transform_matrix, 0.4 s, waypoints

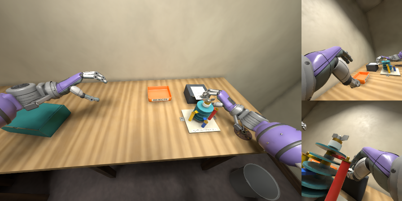R 562 -299 79, 59 61 -53, 51 24 83, 13, tips 16 32 124, 21 60 125, 4 60 125, -12 58 123. L 493 216 198, 16 -77 -62, -59 43 -69, 70, tips 15 -4 124, 21 -89 125, 4 -89 125, -13 -89 121. Base. Head 0 46. Camera 162 0 476, 69 0 -72, 0 -100 0
right matrix: -0.630 0.506 0.588 0.562 0.758 0.236 0.609 -0.299 0.169 0.829 -0.532 0.079; gripper: 0.013; thumb: 0.016 0.032 0.124; index: 0.021 0.060 0.125; middle: 0.004 0.060 0.125; ring: -0.012 0.058 0.123
left matrix: -0.793 -0.588 0.160 0.493 -0.474 0.430 -0.768 0.216 0.383 -0.685 -0.620 0.198; gripper: 0.070; thumb: 0.015 -0.004 0.124; index: 0.021 -0.089 0.125; middle: 0.004 -0.089 0.125; ring: -0.013 -0.089 0.121
base: 0.000 0.000 0.000
head: -0.001 0.804

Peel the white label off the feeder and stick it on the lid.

right matrix: -0.630 0.508 0.587 0.562 0.758 0.236 0.608 -0.299 0.171 0.828 -0.534 0.078; gripper: 0.002; thumb: 0.015 0.039 0.124; index: 0.021 0.053 0.125; middle: 0.003 0.058 0.125; ring: -0.012 0.058 0.121
left thumb: 0.015 -0.005 0.124
head: 0.000 0.804
